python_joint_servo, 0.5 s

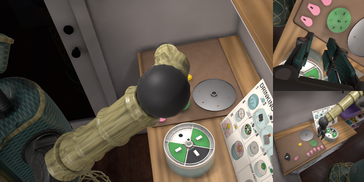R joints 146 34 31 122 -56 -56 -19, 608 -188 181, -1 -1 -100, 95 -31 -1, 32. Torso joints 628. Base. Camera 90 -832 1142, 33 59 -74, 76 -63 -16
arm.servo_j([2.553, 0.589, 0.546, 2.130, -0.973, -0.980, -0.329])
arm.gripper.move(0.032)
torso.move(0.628)
base.move(0.000, 0.000, 0.000)

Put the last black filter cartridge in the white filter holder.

arm.servo_j([2.409, 0.387, 0.656, 1.898, -0.860, -0.973, -0.246])
arm.gripper.move(0.029)
